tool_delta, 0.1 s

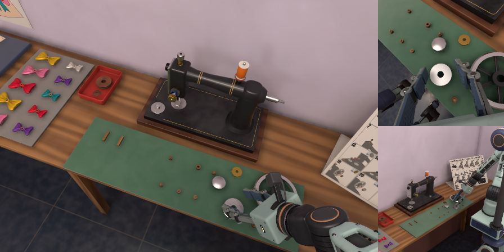R 175 686 210, -32 84 43, 81 0 59, 63. Base. Camera 750, 5 84 54, 100 -6 0

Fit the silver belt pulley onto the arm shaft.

R498498505
